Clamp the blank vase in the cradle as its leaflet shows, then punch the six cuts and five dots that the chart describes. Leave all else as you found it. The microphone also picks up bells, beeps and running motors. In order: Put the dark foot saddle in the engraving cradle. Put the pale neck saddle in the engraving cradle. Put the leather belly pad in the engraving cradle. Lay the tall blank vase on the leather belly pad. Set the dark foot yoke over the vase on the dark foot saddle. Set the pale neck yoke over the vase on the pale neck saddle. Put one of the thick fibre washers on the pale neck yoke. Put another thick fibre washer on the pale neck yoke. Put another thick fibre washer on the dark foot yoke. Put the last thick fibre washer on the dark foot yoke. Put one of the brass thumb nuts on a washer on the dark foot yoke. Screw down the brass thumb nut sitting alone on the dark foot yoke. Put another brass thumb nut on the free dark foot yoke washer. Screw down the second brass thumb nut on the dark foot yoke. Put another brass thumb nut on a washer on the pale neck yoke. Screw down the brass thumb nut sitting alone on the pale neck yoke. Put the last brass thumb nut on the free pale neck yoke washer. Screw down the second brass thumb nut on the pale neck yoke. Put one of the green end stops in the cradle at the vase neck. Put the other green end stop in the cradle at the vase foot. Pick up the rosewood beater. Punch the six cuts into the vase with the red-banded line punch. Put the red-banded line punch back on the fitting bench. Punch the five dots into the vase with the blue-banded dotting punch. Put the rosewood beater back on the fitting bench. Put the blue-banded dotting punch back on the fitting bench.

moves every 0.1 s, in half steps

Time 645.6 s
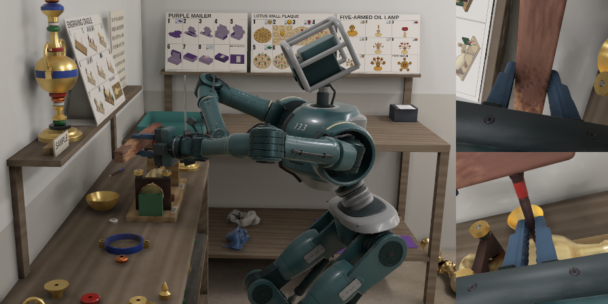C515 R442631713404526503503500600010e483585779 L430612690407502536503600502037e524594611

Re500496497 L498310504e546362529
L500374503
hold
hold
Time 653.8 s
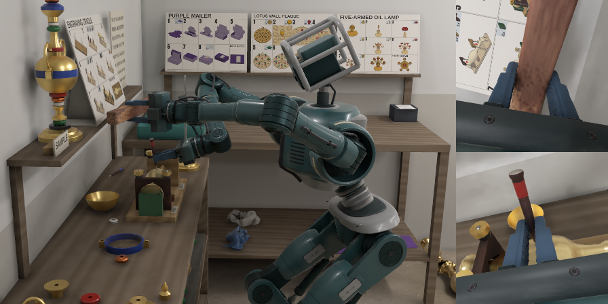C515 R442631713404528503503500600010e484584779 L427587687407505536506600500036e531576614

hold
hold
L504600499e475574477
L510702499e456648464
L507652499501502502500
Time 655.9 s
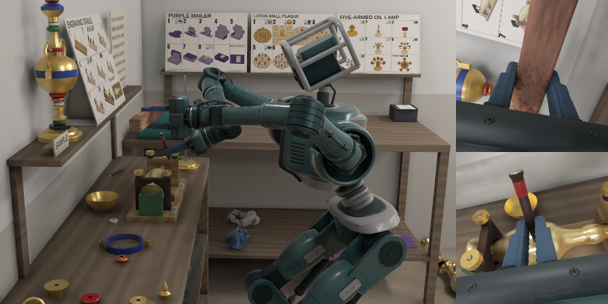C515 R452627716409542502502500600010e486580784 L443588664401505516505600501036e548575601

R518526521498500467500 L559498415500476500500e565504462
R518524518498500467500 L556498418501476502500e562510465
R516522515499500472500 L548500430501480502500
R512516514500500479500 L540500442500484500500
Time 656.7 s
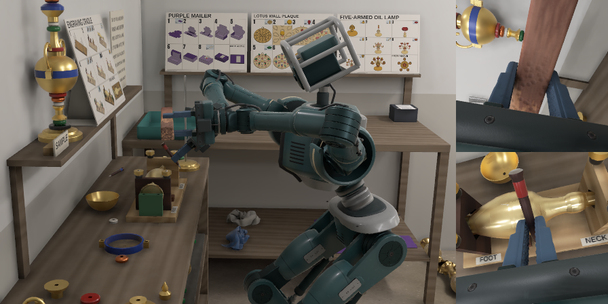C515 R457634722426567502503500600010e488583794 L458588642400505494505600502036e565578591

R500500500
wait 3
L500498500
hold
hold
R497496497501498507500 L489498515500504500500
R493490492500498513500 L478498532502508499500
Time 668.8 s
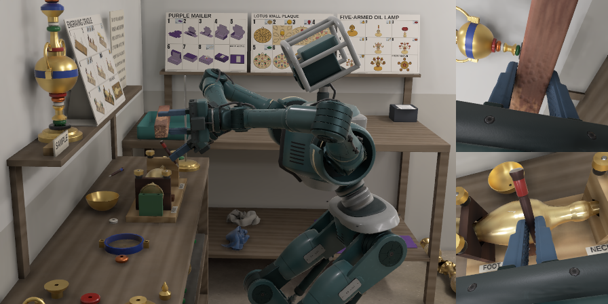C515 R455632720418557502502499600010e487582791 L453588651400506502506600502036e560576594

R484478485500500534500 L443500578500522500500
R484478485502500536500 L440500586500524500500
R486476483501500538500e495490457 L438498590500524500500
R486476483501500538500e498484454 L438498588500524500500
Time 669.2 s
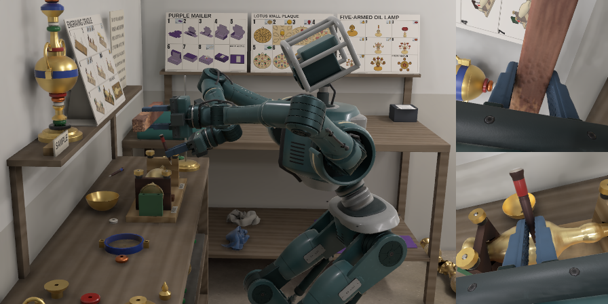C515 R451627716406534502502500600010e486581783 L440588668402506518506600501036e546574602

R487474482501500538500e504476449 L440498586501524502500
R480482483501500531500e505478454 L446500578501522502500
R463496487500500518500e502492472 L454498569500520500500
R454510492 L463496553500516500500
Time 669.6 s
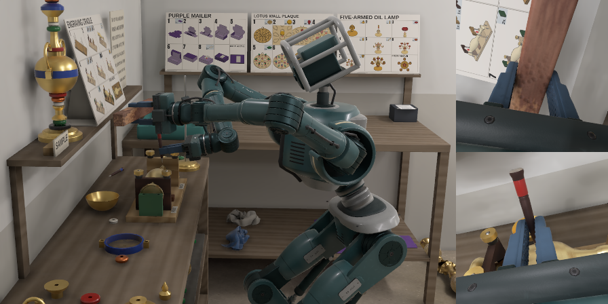C515 R446625713401516503503500600010e487577775 L429588684406506533507600500036e534575612

R463524497 L476498534500510500500
R479526500500500497500 L486498520
R492524499 L495498510501502502500
R500518500
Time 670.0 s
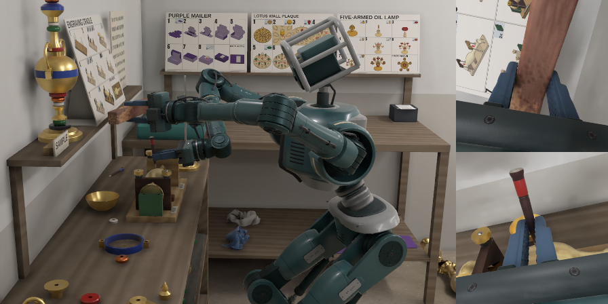C515 R441630713402517503503500600010e485580774 L426588688407506536506600500036e530576615

R502512499
R503508500
hold
hold
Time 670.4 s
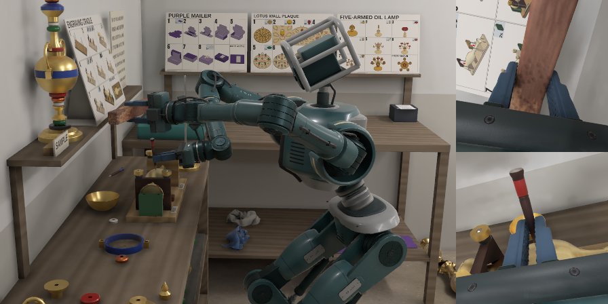C515 R442630713401516503503500600010e484581774 L427588688407506536506600500036e530576615

R500496500500500497500
R500490500
R502486499500500500500
R503492500500500503500
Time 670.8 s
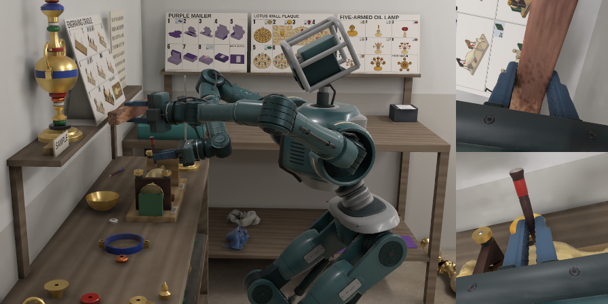C515 R442629713402517503503500600010e485580774 L427588688407506536506600500036e530576615

R503498500
R501504502
R502506499
R502508499
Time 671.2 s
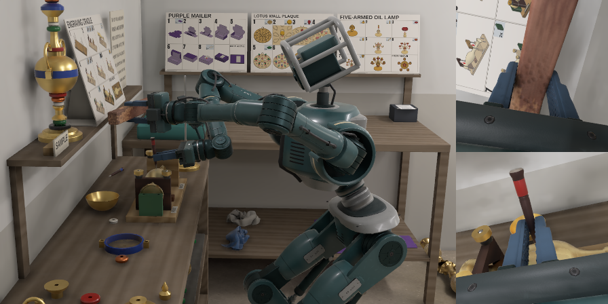C515 R442630713401517503503500600010e485581774 L427588688407506536506600500036e530576615

R500510500
R501508502
hold
hold
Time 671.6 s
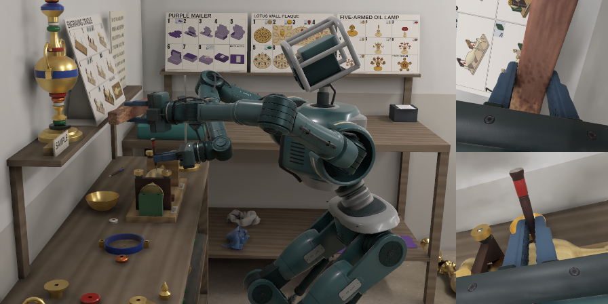C515 R442631713401516503503500600010e484582773 L427588687407506536506600500036e530576615

R500496500502500499500
R498490501
R498486501e507486502
hold
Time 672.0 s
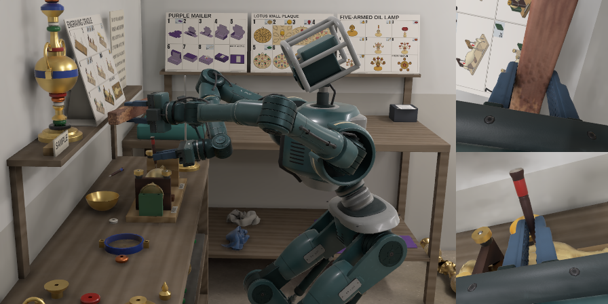C515 R442629713401516503503500600010e485580774 L427588688407506536506600500036e530576615

R500500500
R500504500
R500506500
R502508499
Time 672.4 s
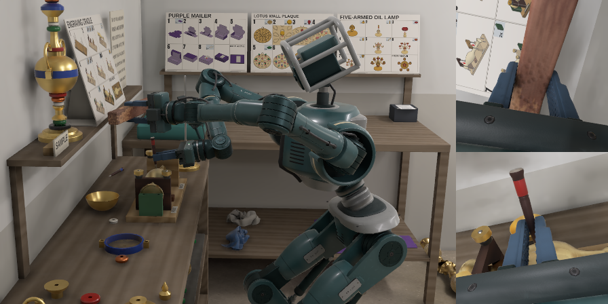C515 R442630713401516503503500600010e485580774 L427588687407506536506600500036e530576615

R500510500
R500508500
hold
hold
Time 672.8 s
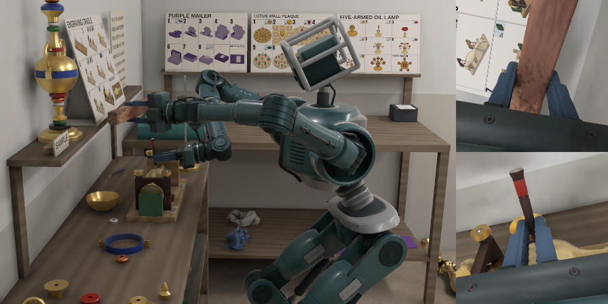C515 R442630713401516503503500600010e484581773 L427588688407506536506600500036e530576615

L507600499e478570477
L516702500498502501500e459646461
R499506498 L514648501
L501446502
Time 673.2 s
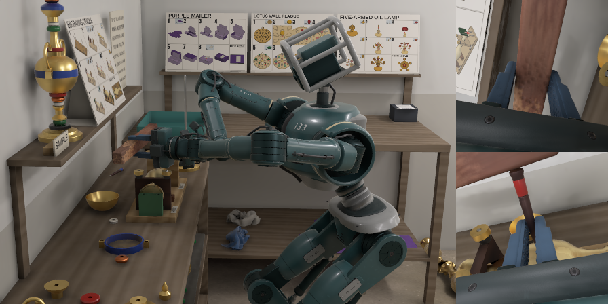C515 R442631713401516503503499600010e484581773 L429612687407505537506600502037e525595609

L494316505e539360533
L494344502498500501500e536382532
L498438501e517450517
Le503494503
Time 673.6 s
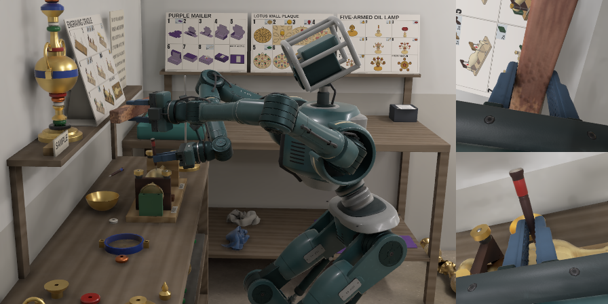C515 R442631713401516503503500600010e484581773 L428588688407505537505600500036e531575614

L499502498
R500502500 L502500496
R503484500 L510500484500496500500
R511466501 L519500470500492500500
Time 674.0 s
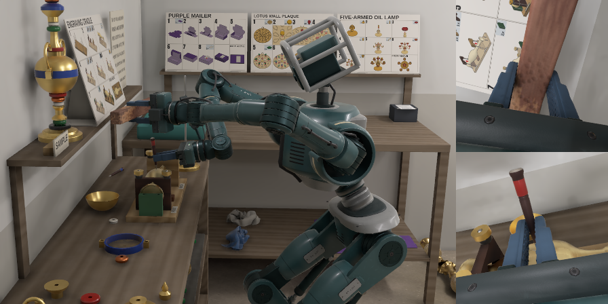C515 R442629713401517503503500600010e485581773 L429588686406505535505600500036e532575613

R532460504499500498500 L535498452500486500500
R550474509499500493500 L546498434500482500500
R544498515499500480500e509484526 L554498422501478502500
R526514518499500469500e509490538 L557498416501476502500
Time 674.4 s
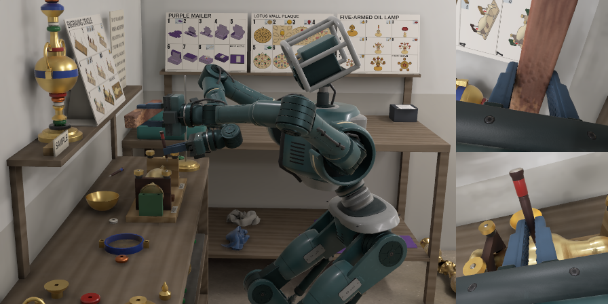C515 R451625715403526502502500600010e487577777 L439588672403505522505600500036e541574606

R516524518499500462500e508498546 L561498411502476499500
R516526518499500459500 L561500411502476499500
R518524518499500462500 L560498414500476500500e570506461
R517524517499500462500 L557500416500476500500e567508464
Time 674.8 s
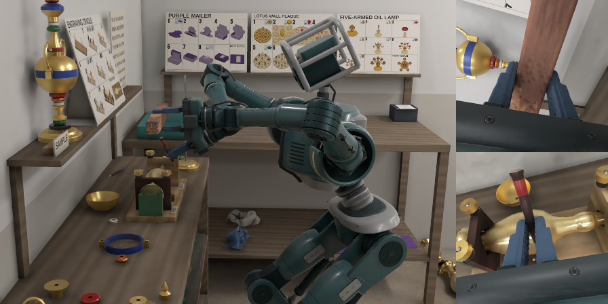C515 R454631719415552502502500600010e488577787 L452588654400505505505600501036e555575597

R516520515500500466500 L551498427500480500500e559512470
R513516512499500472500 L540500442501484502500e546514476
R509512511499500480500 L527500458500488500500e534512484
R505508506500500487500 L518498474500492500500
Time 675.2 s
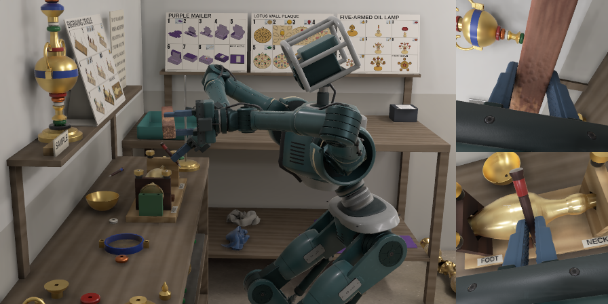C515 R456634721426567501502500600010e489578793 L459588643400505495505600502036e565578592

R503504503 L510500487
hold
hold
hold
R500492500502494499500
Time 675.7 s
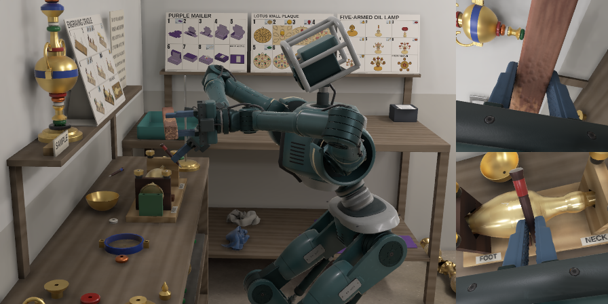C515 R457634721427568501502500600010e490579793 L460588642400505494505600502036e567579591

R502482499502486496500
R503472500503478492500
R503466500504472489500
R503462500505468488500
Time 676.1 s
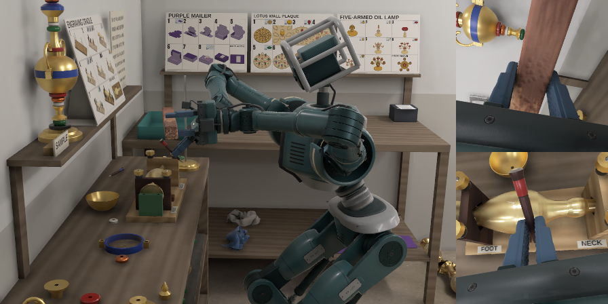C515 R457629721431572493487498599010e492578800 L460588642400505494505600502036e567579591

R503458500507466486500
R502458499507464486500
R500462500507464486500e518500530
R494466502507462486500e514502525
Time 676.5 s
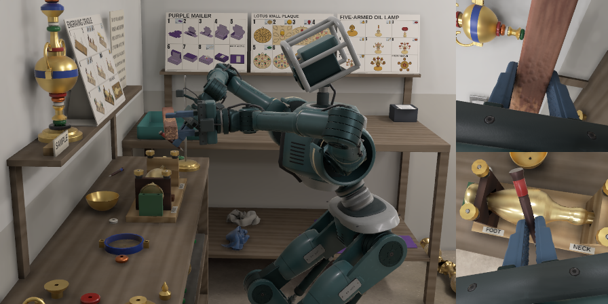C515 R457621721442579480462496593010e496579807 L460588642400505494505600502036e567579591

R490470503508464488500
R484476506509464489500
R482484507509464489500
R478488508509466489500
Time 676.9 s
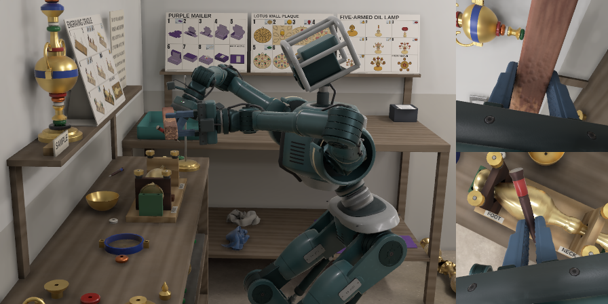C515 R455615722456585472439495579010e497580810 L460588642400505494505600502036e567578591

R475492508509468492500
R480496507509474495500
R481500506507480496500
R483500504506484498500
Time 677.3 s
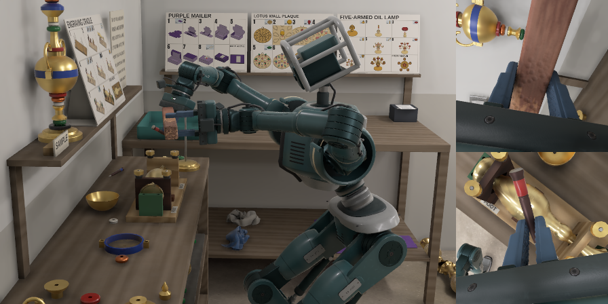C515 R450614724466589469425494566010e495582809 L460588642400505494505600502036e567578591

R481502506507484496500
R475504508509476495500
R471508509512470495500
R469514510512466495500
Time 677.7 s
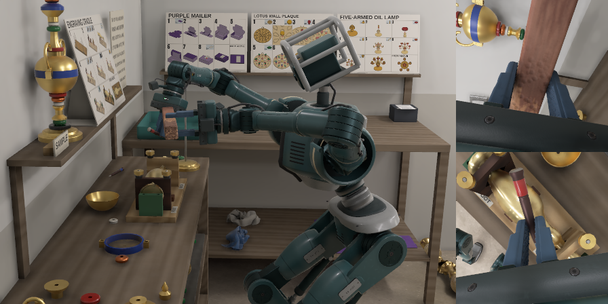C515 R445615725474592470415493552010e493584806 L460588642400505494505600502036e567578591

R468518509515464495500
R468522509516464497500
R471526509516464500500
R475530508516464500500
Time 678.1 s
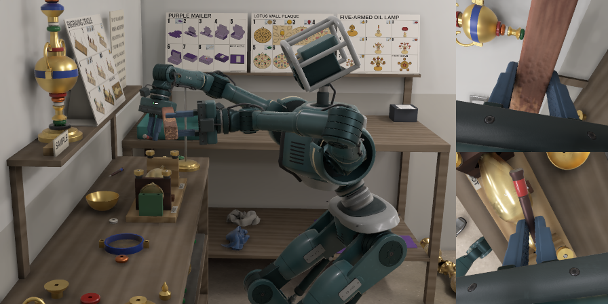C515 R439620727483595474404490527010e489586801 L460588642400505494505600502036e567578591

R475534505516464500500
R475538505516464500500
R477536507514466501500e489504475
R485522505508478501500e494502484
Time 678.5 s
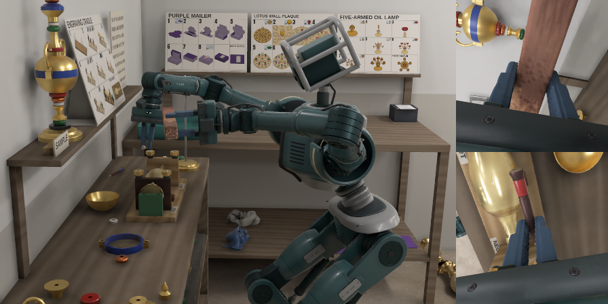C515 R434628728489598482401489501010e486588795 L460588642400505494505600502036e567578591

hold
hold
hold
R489514502507486502500
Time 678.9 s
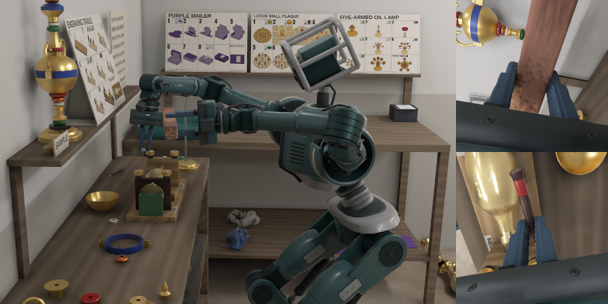C515 R433628728490598482401489497010e486589795 L460588642400505494505600502036e567579591

R480530504513470502500
R475542505514462504500
R475538505512464505500
R473538505514464507500
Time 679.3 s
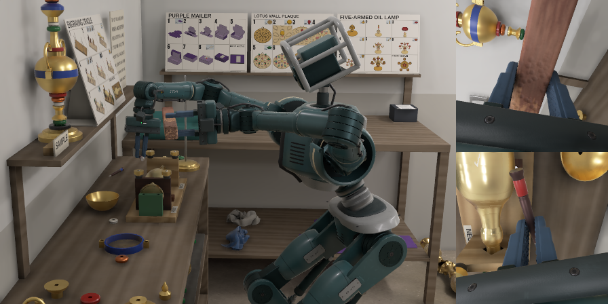C515 R428636729490599489405488473010e484591790 L460588642400505494505600502036e567579591

R471538504514464507500
R473538505515464508500
R473536505513464510500
R473536505511464509500
